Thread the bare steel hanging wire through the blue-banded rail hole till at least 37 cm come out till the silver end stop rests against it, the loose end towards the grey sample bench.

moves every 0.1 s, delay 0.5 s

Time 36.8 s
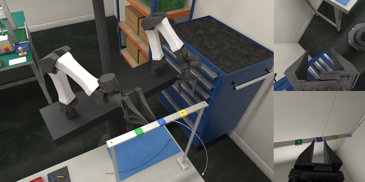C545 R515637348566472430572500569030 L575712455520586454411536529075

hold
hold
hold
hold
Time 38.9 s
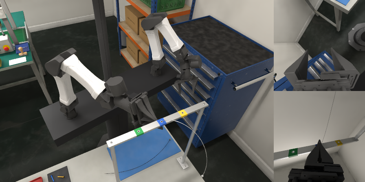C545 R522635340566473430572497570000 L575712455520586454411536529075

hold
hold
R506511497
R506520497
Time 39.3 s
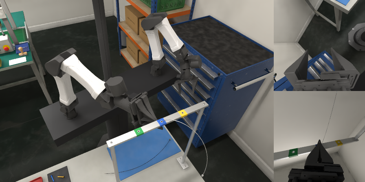C545 R522635340566474430572496570000 L575712455520586454411536529075

R506534497
R505550497
R504570498
R503583498
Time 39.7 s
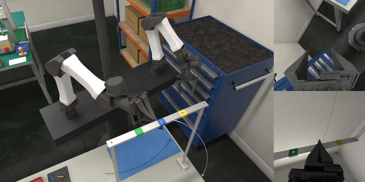C545 R522635340566474430572496570000 L575712455520586454411536529075

R503585499
R501577500501498499500
R499567501
R498560502499498495500
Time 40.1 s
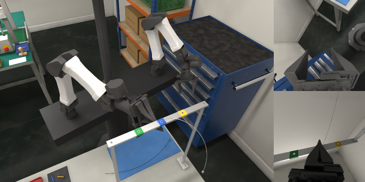C545 R523642339566473430572496569000 L575712455520586454411536529075

R496559503502499498500
R495560504507499502500
R495558505511499507500
R495555505515499511500
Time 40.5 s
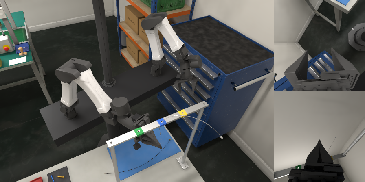C545 R524670339568482429572498569000 L575712455520586454411536529075

R495555505519500515500
R493563505522500520500
R492569506525500523500
R492568505525501524500
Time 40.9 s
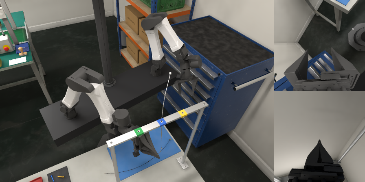C545 R523687339569487429572498569000 L575712455520586454411536529075

R493564504525501522500
R495561503523501520500
R495559504520500517500
R493559505516500514500
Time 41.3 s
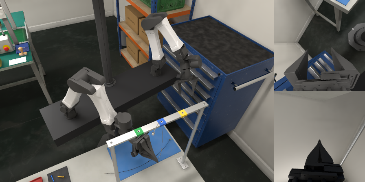C545 R522700341569506428572497569000 L575712455520586454411536529075

R491557507513499512500
R491551508511499510500
R494537506
R498522503
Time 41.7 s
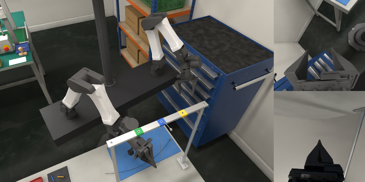C545 R522711341566526430573496568000 L575712455520586454411536529075

hold
hold
hold
hold
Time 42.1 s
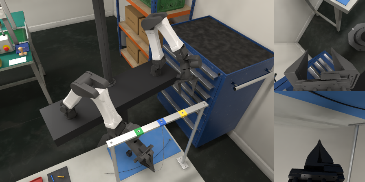C545 R520723342563539433574497567000 L575712455520586454411536529075

R500514501504499502525
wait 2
R500513501
R499511502504499502507
R493507507506499504500
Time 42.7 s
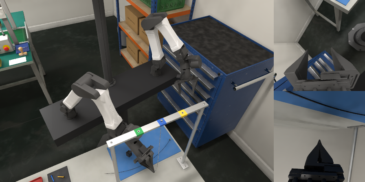C545 R520724342562540433574497567000 L575712455520586454411536529075

R486501515508499507507
R477491524511498511500
R470476532513498513507
R467461536514497513500
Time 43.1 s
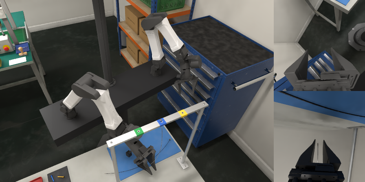C545 R520725342562541433574497567032 L575712455520586454411536529075

R466456538515497514507
R464461542517497516500
R461469545518497519507
R464475542518497518500
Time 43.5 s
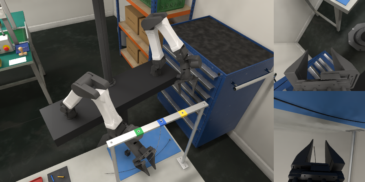C545 R516726345559548436574499567046 L575712455520586454411536529075

R470474535516497515500
R479478526512498510500
hold
R492491514
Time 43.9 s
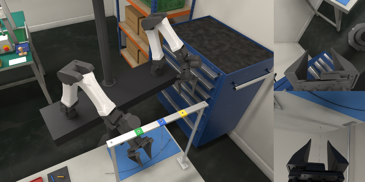C545 R509710352556557440573499568060 L575712455520586454411536529075

hold
hold
hold
hold
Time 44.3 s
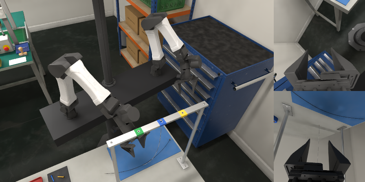C545 R501704359548571448572501569060 L575712455520586454411536529075

hold
hold
hold
hold
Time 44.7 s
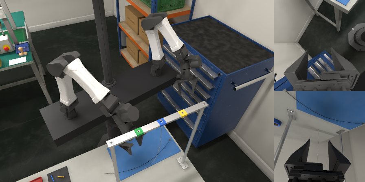C545 R499706361545575451572502569060 L575712455520586454411536529075

hold
hold
hold
hold
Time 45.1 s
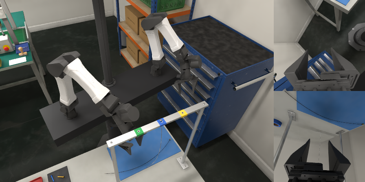C545 R498706361544575451572503569060 L575712455520586454411536529075

hold
hold
hold
hold
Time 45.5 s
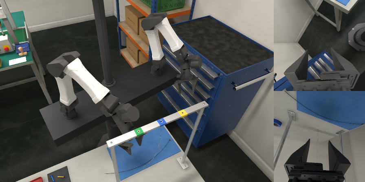C545 R498706361544575451572503569060 L575712455520586454411536529075

hold
hold
hold
hold
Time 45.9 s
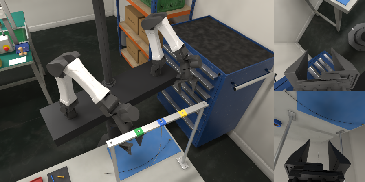C545 R498706361544575451572503569060 L575712455520586454411536529075

hold
hold
hold
hold
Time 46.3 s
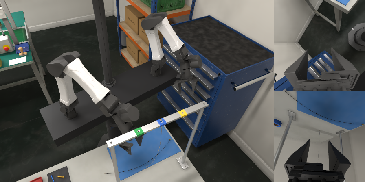C545 R498706361544575451572503569060 L575712455520586454411536529075

hold
hold
hold
hold
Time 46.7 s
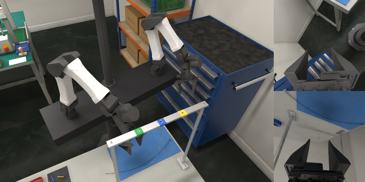C545 R498706361544575451572502569060 L575712455520586454411536529075

hold
hold
hold
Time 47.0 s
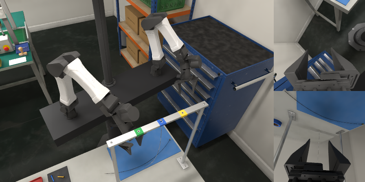C545 R498706361544575451572502569060 L575712455520586454411536529075

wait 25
R506488504
done
